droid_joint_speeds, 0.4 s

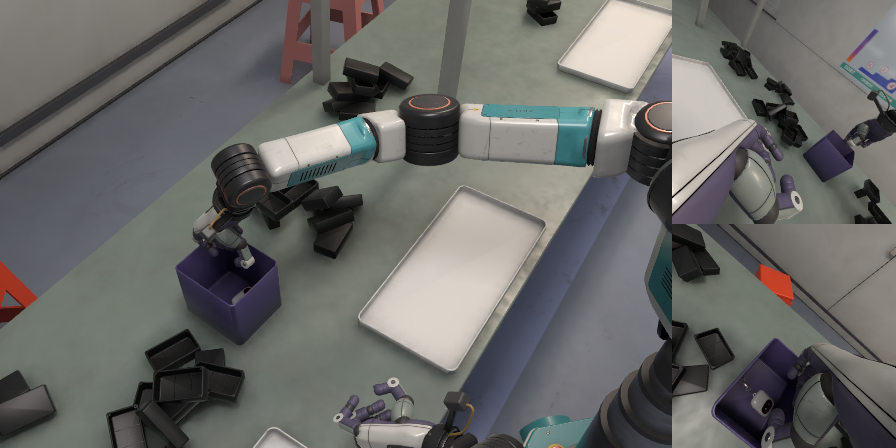R joints 87 31 -68 54 55 -87 64, 720 -295 141, -20 21 -96, 67 -68 -29, 24, tips 17 18 106, 17 78 105, 6 36 87, -9 31 78, -18 33 70. L joints 56 48 -66 118 29 -32 124, 546 -9 153, 8 -94 -33, -96 -16 22, 7, tips 17 -29 104, 18 -67 105, 7 -36 86, -9 -31 78, -18 -32 70. Torso joints 266. Camera 669 436 1020, -12 -66 -74, -98 19 0

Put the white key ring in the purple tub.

[0.16, -0.01, 0.06, 0.00, 0.01, -0.19, -0.06, 0.75, 0.000, 0.000, 0.000, 0.000, 0.000, 0.000, 0.000, 0.000, 0.000, 0.000, 0.000, 0.000, 0.000, 0.000, 0.000, 0.00, 0.00, 0.00, 0.00, 0.00, 0.00, 0.00, 0.92, 0.000, 0.000, 0.000, 0.000, 0.000, 0.000, 0.000, 0.000, 0.000, 0.000, 0.000, 0.000, 0.000, 0.000, 0.000, 0.000]
